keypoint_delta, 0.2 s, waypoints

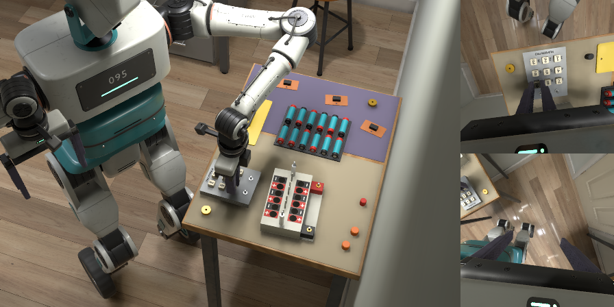R -408 1091 761, 0 100 0, -80 0 -59, 128. L -15 1335 894, 0 100 0, 33 0 94, 17. Base. Camera 1384, -1 80 60, 100 2 0

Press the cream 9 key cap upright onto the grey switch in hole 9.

R500500500 L500509500494500484506500516 B500500500
